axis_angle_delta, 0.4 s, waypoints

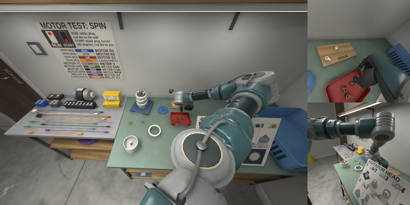R 207 -633 85, 5 -3 -100, -37 -93 1, 10, tips 15 29 124, 16 65 125, 7 44 74, -10 40 66, -22 39 60. Base. Head -55 45. Camera 97 -73 693, 41 -58 -71, -82 -57 0

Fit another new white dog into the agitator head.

position: 6.0 -7.8 -0.9; rotation: -0.23 -0.25 0.94 23.3; gripper: 1.0; thumb: 0.0 0.0 0.0; index: 0.0 0.0 0.0; middle: 0.0 0.0 -0.1; ring: 0.0 0.0 0.0; little: 0.1 0.1 -0.1
base: 0.0 0.0 0.0
